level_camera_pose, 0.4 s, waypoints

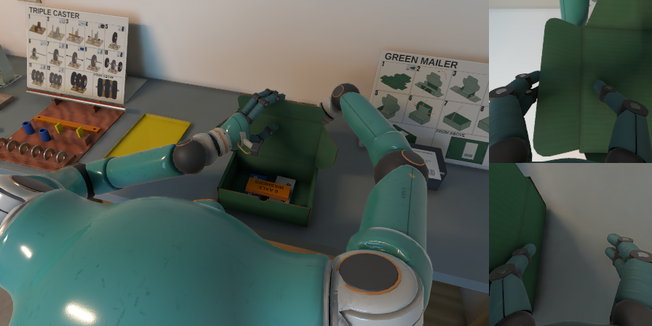R 120 631 751, -64 77 7, 18 6 98, 109, tips 0 -63 146, 12 63 147, -12 63 147. L 81 450 655, 79 -6 62, 2 100 7, 75, tips 0 45 146, 12 -49 147, -12 -45 146. Base. Camera 1551, 1 68 73, 100 -2 0
R530658438436577507518506598109t500500500i500500500m500500500 L520612414579494562502600507075t500500500i500500500m500500500 B500500500

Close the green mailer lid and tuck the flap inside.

R530658438436577507518506598111t500499500m500501500 L519619411579474556508594532075t500502500i500507499m500500501
